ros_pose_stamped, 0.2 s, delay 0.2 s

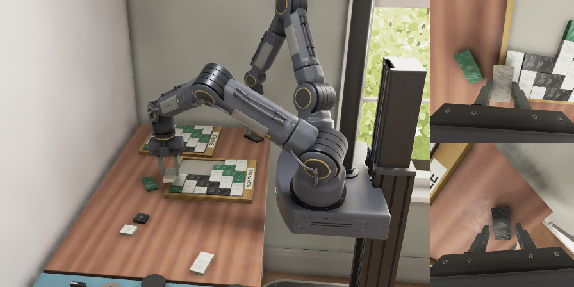R 275 -446 41, 0 0 -100, -67 -74 0, 52. L 534 -29 67, -7 0 -100, -100 -5 7, 39. Base. Camera 189 1340 864, 12 -89 -44, -99 -13 -2
right_pose: {position: {x: 0.2747, y: -0.4460, z: 0.0406}, orientation: {x: 0.934, y: -0.357, z: 0.001, w: 0.001}}
right_gripper: {position: 0.0517}
left_pose: {position: {x: 0.5335, y: -0.0287, z: 0.0674}, orientation: {x: 0.726, y: -0.687, z: -0.026, w: 0.023}}
left_gripper: {position: 0.0387}
base: {forward: 0.0000, left: 0.0000, turn_left: 0.000}

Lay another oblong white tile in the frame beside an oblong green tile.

right_pose: {position: {x: 0.2748, y: -0.4457, z: 0.0408}, orientation: {x: 0.934, y: -0.357, z: 0.001, w: 0.001}}
left_pose: {position: {x: 0.4559, y: -0.1104, z: 0.0615}, orientation: {x: 0.708, y: -0.704, z: -0.038, w: 0.036}}
left_gripper: {position: 0.0302}
